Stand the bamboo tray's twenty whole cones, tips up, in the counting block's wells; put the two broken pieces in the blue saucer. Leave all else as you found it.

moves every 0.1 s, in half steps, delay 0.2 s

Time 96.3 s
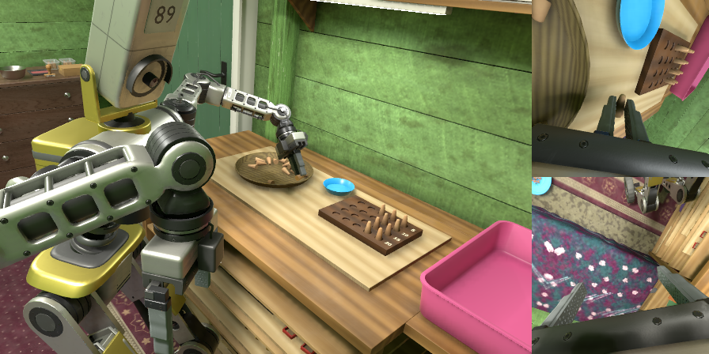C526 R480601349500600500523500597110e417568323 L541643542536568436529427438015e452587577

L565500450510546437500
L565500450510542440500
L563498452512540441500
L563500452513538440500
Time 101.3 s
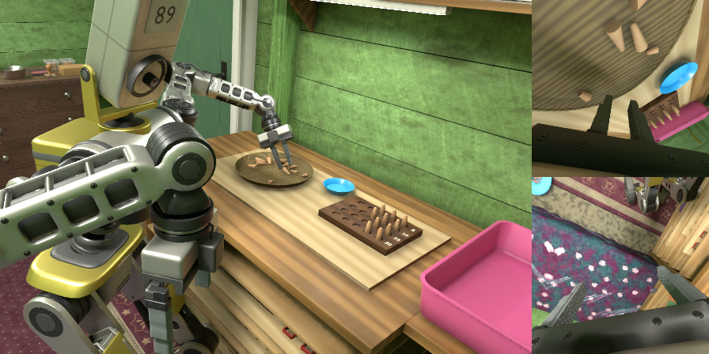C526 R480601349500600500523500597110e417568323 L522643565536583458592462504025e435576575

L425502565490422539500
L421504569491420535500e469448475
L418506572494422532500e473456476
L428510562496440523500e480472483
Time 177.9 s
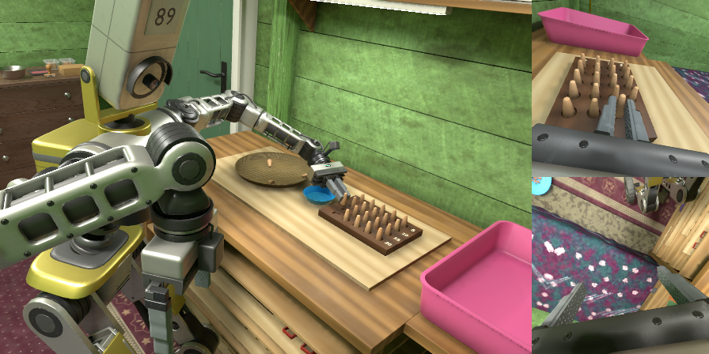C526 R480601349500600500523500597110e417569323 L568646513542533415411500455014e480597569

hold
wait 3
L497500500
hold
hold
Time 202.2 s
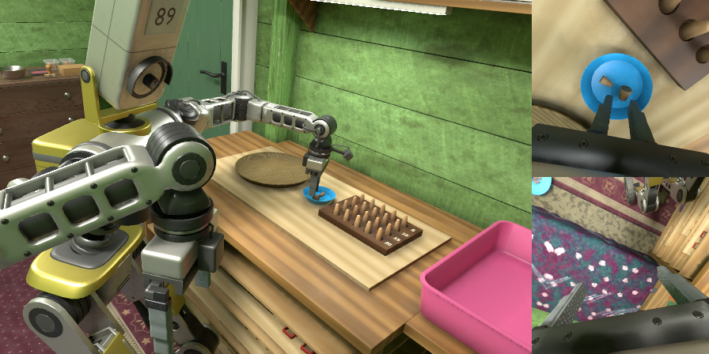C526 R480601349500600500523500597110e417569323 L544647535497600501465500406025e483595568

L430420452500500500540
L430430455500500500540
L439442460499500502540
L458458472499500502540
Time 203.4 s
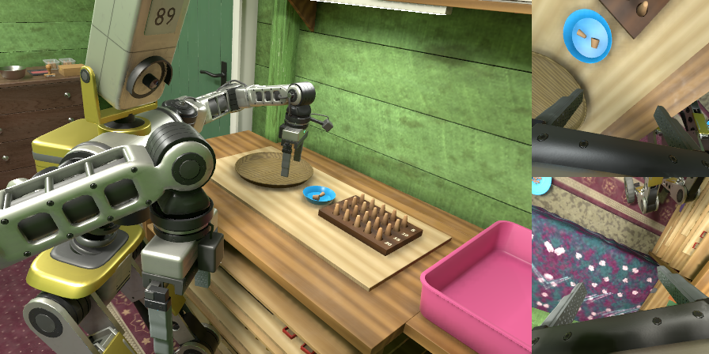C526 R480601349500600500523500597110e417569323 L526626522496600501465500406110e479590571

hold
hold
hold
hold
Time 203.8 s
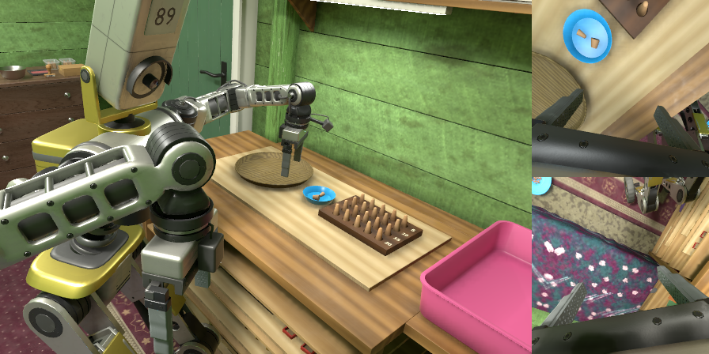C526 R480601349500600500523500597110e417569323 L526626522496600501465500406110e479590571

done
